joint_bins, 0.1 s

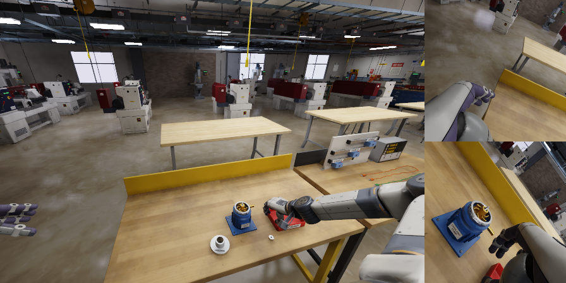R joints 33 98 -79 100 -12 -11 99, 418 -598 1022, 16 -18 -97, 98 -3 17, 36, tips 15 21 124, 24 72 125, 6 72 125, -10 40 66, -22 39 59. L joints 43 18 -3 107 48 -92 60, 611 144 1314, 9 -81 -58, -97 -20 14, 96, tips 15 12 123, 21 -106 124, 4 -106 125, -13 -107 122, -28 -104 102. Torso joints 897. Base. Camera 125 -52 1644, 75 -53 -40, -57 -82 0

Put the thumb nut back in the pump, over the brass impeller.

136 119 111 119 97 122 161 94 128 128 128 128 128 128 128 128 128 128 128 128 128 128 128 128 128 128 128 128 128 128 255 128 128 128 128 128 128 128 128 128 128 128 128 128 128 128 128 128 128 128
